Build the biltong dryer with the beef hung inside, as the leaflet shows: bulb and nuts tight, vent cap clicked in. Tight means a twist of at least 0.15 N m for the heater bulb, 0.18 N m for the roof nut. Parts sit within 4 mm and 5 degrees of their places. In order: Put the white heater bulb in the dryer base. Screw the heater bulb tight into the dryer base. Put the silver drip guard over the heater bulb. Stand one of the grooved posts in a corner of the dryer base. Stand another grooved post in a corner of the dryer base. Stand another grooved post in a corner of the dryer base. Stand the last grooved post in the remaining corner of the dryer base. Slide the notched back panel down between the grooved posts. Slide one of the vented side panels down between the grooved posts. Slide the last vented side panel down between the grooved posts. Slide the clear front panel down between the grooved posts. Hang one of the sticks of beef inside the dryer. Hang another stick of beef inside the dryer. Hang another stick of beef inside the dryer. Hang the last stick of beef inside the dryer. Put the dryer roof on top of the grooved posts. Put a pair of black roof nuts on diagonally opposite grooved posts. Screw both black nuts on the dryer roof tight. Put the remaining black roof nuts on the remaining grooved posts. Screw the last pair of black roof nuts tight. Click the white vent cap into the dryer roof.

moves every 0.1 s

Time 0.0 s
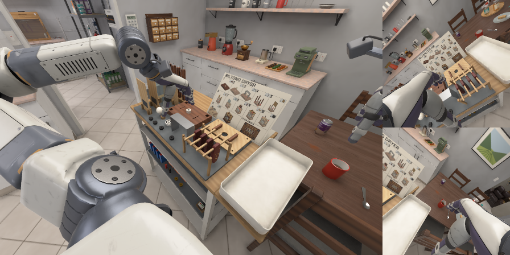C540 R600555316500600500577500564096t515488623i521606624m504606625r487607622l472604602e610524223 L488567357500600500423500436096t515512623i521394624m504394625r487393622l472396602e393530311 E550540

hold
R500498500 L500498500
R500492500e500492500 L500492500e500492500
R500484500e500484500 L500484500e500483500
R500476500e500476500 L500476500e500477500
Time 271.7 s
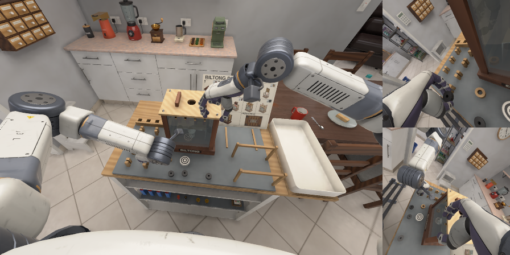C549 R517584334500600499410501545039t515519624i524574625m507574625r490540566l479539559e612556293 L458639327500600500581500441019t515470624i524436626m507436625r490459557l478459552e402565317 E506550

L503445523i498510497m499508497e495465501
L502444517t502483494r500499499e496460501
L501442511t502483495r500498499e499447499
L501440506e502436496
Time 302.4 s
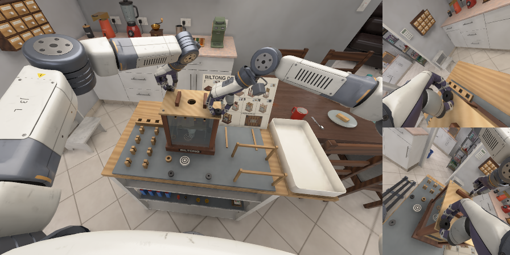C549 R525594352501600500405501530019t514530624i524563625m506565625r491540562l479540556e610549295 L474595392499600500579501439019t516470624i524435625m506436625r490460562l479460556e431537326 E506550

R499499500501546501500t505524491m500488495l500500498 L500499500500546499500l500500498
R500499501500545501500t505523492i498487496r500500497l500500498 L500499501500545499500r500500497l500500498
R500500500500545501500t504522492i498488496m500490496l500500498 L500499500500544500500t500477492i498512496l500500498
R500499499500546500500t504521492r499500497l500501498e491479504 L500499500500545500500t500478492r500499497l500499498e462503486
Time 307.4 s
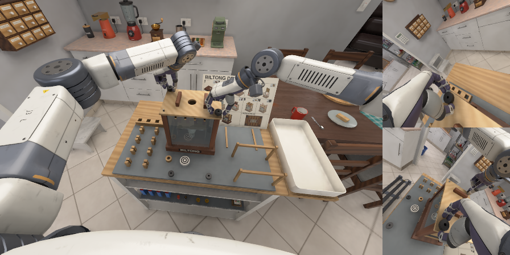C549 R525595352501600501403501522033t515523624i524571625m507571625r490540566l479539559e610548295 L474595392501600501584500446034t515477624i524429625m507429625r490459566l479461560e429549327 E506550

R500501500499446500500 L500501499499447501500e559485504
R499500500500451500500 L500500499500452501500
R499499499500458500500 L499499499500458500500e554493498
R499499499500472500500 L500500499500472500500
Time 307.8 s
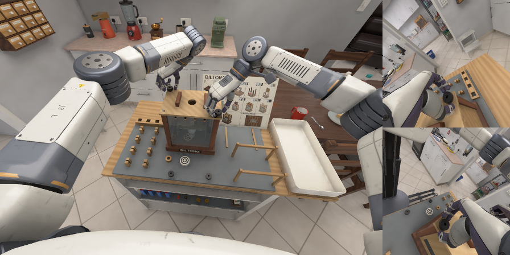C550 R525595351500600500409500457033t515523624i524571625m507571625r490540566l479539559e597554304 L474596391500600500600500509034t515477624i524429625m507429625r490459566l479461560e451546327 E506550

hold
hold
hold
hold
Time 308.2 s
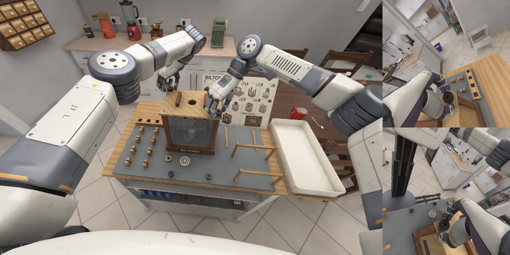C549 R525595351500600500415500448033t515523624i524571625m507571625r490540566l479539559e595554305 L474595392500600500598500520034t515477624i524429625m507429625r490459566l479461560e456545327 E506550

hold
hold
hold
L500501500
hold
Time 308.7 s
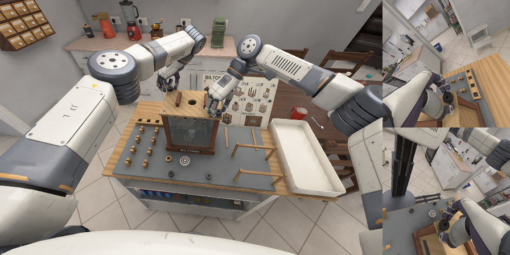C549 R525595351500600500415500448033t515523624i524571625m507571625r490540566l479539559e595554305 L474595392500600500598500520034t515477624i524429625m507429625r490459566l479461560e456545327 E506550

hold
hold
Rt500504500i500495500m500496500 Lt500496500i500503500m500505500
R500500500500501500500 L500500500500501500500t500495500i500510500
R500500500500503500500t500504500i500495500m500495500 L500500500500503500500m500506500
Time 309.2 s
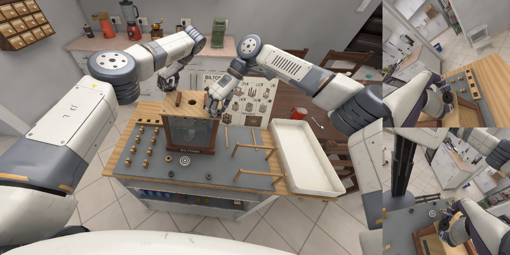C549 R525595351500600500414500449026t515526624i524567625m507567625r490540566l479539559e595554305 L474596392500600500598500519025t515474624i524435625m507433626r490459566l479461560e456545327 E506550

R501500500500505500500t500504500i500495500m500495500 L500499500500505500500t500496500i500504500m500506500
R501500500500508500500i500495500m500495500 L500499499500508500500m499502499
R500501500500518500500t500503499i500498499m500499499 L500500499500518500500t501487497i499504499m499505498r500500498l500500498
R500501500500530500500t502515496i499495498m499495497r500501498l500501499 L500500500500530500500t502478493i498509497m499508496r500500497e464488501
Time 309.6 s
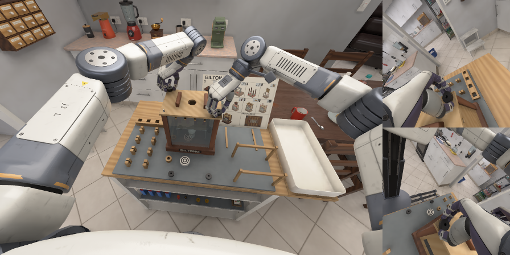C550 R525595351500600500407500464022t514527624i524564625m507565625r490540566l479539559e598554303 L474596391499600500600501502021t516472624i524436625m506435625r490459565l479461559e450544327 E506550

R500501500500544500500t503525491i498490496m499490495r500500497l501500497 L500500500500544500500t501481494l501500497
R501500500501554500500t504527490i498488496m499487495l501500497 L500499500500554500500t501481494i498511497m500510496r500500497l501499497
R500499499501555500500t504527490i498486496m499486495r500500497l501501497e531480475 L500499499499555499500t500481494m500511496r500500497e444485492
R499499499501551500500r500500497l500500498 L500499499499551499500t500478492i499512496m500512495l500500498
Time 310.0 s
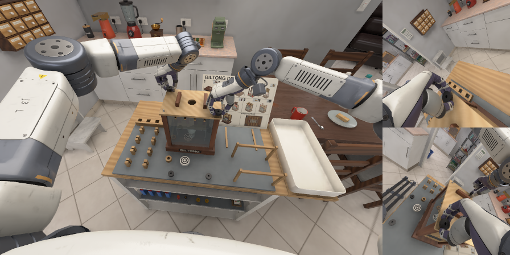C549 R525595352501600500405501530019t515530624i524563625m506564625r490540562l479540556e610551295 L474596392500600500579500439020t516471624i523437625m506436625r490459561l479460555e431539326 E506550

R499500500500547501500t504525491r500500497l500500498e514473486 L499499500500546500500t501476491i498513496m500513495r500500497l500500498
R500500500500545501500t503524491i497488496m500488495r500500497l500500498 L499499500500544500500t500477492i498512496m500512495l500500498
R500500500500544500500t503522492i497489496m500490496l500501498e498474498 L500499500500544499500r500499497l500499498
R500500500500546500500t503520493i498490496m500491496r500501497l500501498 L500499500500546499500t500478493i498511497l500499498e461503486
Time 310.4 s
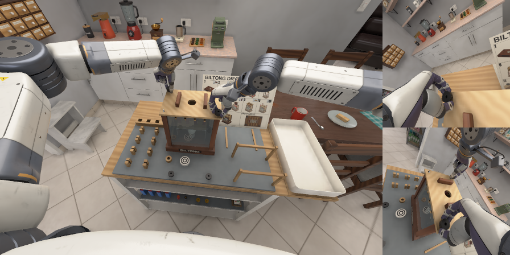C549 R525595351500600500438500579019t515529624i523563625m505564625r491540559l479540553e613542292 L474596391499600500531500405020t516471624i524437625m506436625r490459558l479460553e415537322 E506550

R500500500500548500500i499490497l500501498 L499499501500548499500t500480493i499510497m500511496
R499500500500550500500t502519494 L499499501500550499500t500480494m500510496r499499499l500499499e468506486
R500500501501550500500i498490497r499501499l500501499 L499500501500549499500t499481494i499509497l500499499e475505488
R500500501501548500500e465489522 L500499501500547499500t499482494r500499499
